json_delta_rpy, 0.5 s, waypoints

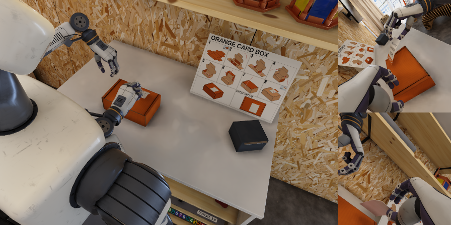R 473 70 176, 83 -2 -55, 55 10 83, 20, tips 15 30 124, 23 65 125, 6 64 125, -10 40 66, -21 39 59. L 533 265 146, 0 -5 -100, -12 99 -5, 34, tips 15 -22 124, 24 -71 125, 6 -72 125, -10 -40 66, -22 -39 60. Base. Camera -32 -314 823, 58 27 -77, 50 -86 8

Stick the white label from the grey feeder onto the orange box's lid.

{"right": {"position": {"x": 22.4, "y": 41.3, "z": -2.5}, "rotation": {"roll": -2.8, "pitch": -0.6, "yaw": -5.1}, "grip": 0.22, "thumb": {"thumb_x": -0.9, "thumb_y": 0.0, "thumb_z": 0.0}, "index": {"index_x": 0.0, "index_y": 0.1, "index_z": 0.0}, "middle": {"middle_x": 0.0, "middle_y": 0.3, "middle_z": -0.1}, "ring": {"ring_x": 0.2, "ring_y": -0.2, "ring_z": 0.4}, "little": {"little_x": 0.9, "little_y": -0.3, "little_z": 0.3}}, "left": {"position": {"x": -0.1, "y": -0.3, "z": 0.1}, "rotation": {"roll": -0.4, "pitch": 0.0, "yaw": 0.1}, "thumb": {"thumb_x": 0.1, "thumb_y": 0.6, "thumb_z": 0.1}, "index": {"index_x": 0.0, "index_y": -0.3, "index_z": 0.1}, "middle": {"middle_x": 0.0, "middle_y": -0.3, "middle_z": -0.2}, "ring": {"ring_x": 0.0, "ring_y": 0.0, "ring_z": -0.8}, "little": {"little_x": 0.2, "little_y": 0.0, "little_z": 0.2}}, "base": {"forward": -0.1, "left": 0.6, "turn_left": 0.0}}
